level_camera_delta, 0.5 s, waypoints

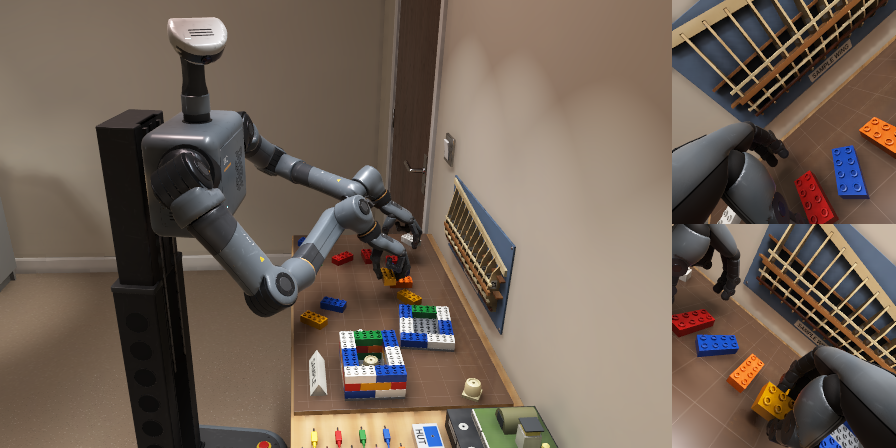R 155 741 1366, 0 100 0, 99 0 11, 28, tips 17 24 123, 25 68 124, 6 69 125, -13 42 59. L 207 744 1573, 1 100 -1, -100 1 4, 74, tips 17 -1 124, 28 -91 125, 6 -92 125, -13 -40 67. Base. Camera 825, 1 40 92, 100 -2 0

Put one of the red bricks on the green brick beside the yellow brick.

R534496375499521501485t501507499i500496499m500497499r500500500 L490515492500503500501t500500500i500500500m500500500r500500500 B500500500
